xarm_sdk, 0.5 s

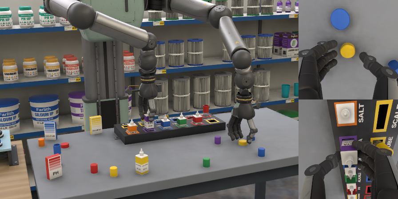R 374 68 95, -1 1 -100, -100 -1 1, 27, tips 0 -21 145, 23 16 146, 0 23 147, -23 17 145. L 593 383 29, 0 0 -100, 97 25 0, 46, tips 0 33 145, 23 -31 147, 0 -31 146, -23 -31 147. Base. Camera 1972 -482 608, -91 32 -25, 33 94 -3
right.set_servo_cartesian([374.0, 67.8, 95.3, 179.5, 0.3, -89.5])
right.set_gripper_position(180)
right.move_thumb(0.0, -21.2, 144.8)
right.move_index(23.0, 16.5, 145.9)
right.move_middle(0.0, 23.3, 147.0)
right.move_ring(-23.0, 16.7, 145.3)
left.set_servo_cartesian([593.2, 383.3, 29.3, 179.9, 0.3, 104.4])
left.set_gripper_position(309)
left.move_thumb(0.0, 32.7, 144.6)
left.move_index(23.0, -30.5, 146.8)
left.move_middle(0.0, -30.8, 146.5)
left.move_ring(-23.0, -31.0, 146.6)
base.move(0.0, 0.0, 0.0)

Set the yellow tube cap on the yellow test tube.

right.set_servo_cartesian([373.8, 66.9, 76.2, 179.5, 0.3, -89.5])
right.set_gripper_position(77)
right.move_thumb(0.0, -13.6, 142.8)
right.move_index(23.0, 16.3, 145.5)
right.move_middle(0.0, 12.2, 144.1)
right.move_ring(-23.0, 17.5, 145.8)
left.set_servo_cartesian([593.0, 382.9, 13.5, 179.8, 0.3, 104.5])
left.set_gripper_position(196)
left.move_thumb(0.0, 24.3, 144.7)
left.move_index(23.0, -23.9, 146.7)
left.move_middle(0.0, -21.0, 146.5)
left.move_ring(-23.0, -21.2, 146.6)
base.move(-0.1, 0.0, 0.0)
